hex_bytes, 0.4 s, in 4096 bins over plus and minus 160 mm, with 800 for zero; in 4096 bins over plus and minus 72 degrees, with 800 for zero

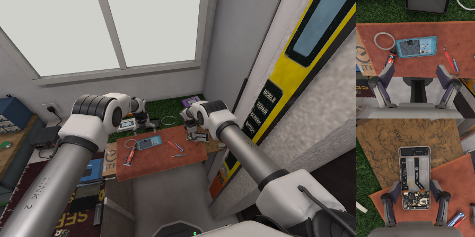R 122 790 557, 32 95 -3, -10 0 -100, 71. L -191 680 499, 0 100 0, 98 0 21, 95. Camera 807, 0 74 67, 100 0 0

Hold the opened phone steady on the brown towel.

7A77B96408677FA6D25D97A874F8087C183CA29268
